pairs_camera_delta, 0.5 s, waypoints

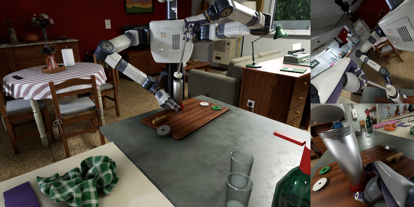R 128 15 1243, 77 57 29, 7 37 -93, 57, tips 15 11 124, 24 83 125, 6 82 126, -10 43 56, -22 41 51. L 157 -331 1064, -34 81 48, 84 49 -22, 0, tips 16 -37 124, 17 -55 126, 6 -45 62, -10 -43 56, -22 -41 51. Base. Camera 519, -4 -93 -37

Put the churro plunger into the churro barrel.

R: rotation rx=-0.1 ry=+0.0 rz=+0.0 grip=-15 thumb thumb_x=+4 thumb_y=+44 thumb_z=-13 index index_x=-2 index_y=-23 index_z=-4 middle middle_x=+0 middle_y=-22 middle_z=-5 ring ring_x=+0 ring_y=+0 ring_z=+0 little little_x=+1 little_y=+0 little_z=+1 | L: position x=-6 y=+5 z=-5 rotation rx=+0.0 ry=+0.0 rz=+0.1 thumb thumb_x=+2 thumb_y=-14 thumb_z=-5 index index_x=+2 index_y=+15 index_z=-6 middle middle_x=+0 middle_y=+1 middle_z=+1 ring ring_x=+0 ring_y=+0 ring_z=+0 little little_x=+1 little_y=+1 little_z=+1
